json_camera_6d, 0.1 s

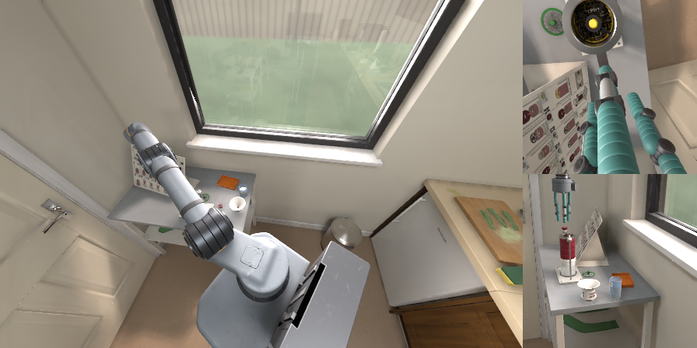R -483 40 906, 0 67 74, 36 69 -62, 42. Base. Camera 992, 0 -67 -75
{"arm": {"position": [-0.483, 0.040, 0.906], "rotation": [0.931, -0.273, 0.241, 0.364, 0.692, -0.624], "gripper": 0.042}, "base": [0.000, 0.000, 0.000]}

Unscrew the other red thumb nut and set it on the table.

{"arm": {"position": [-0.483, 0.040, 0.906], "rotation": [0.931, -0.270, 0.247, 0.366, 0.693, -0.621], "gripper": 0.043}, "base": [0.000, 0.000, 0.000]}
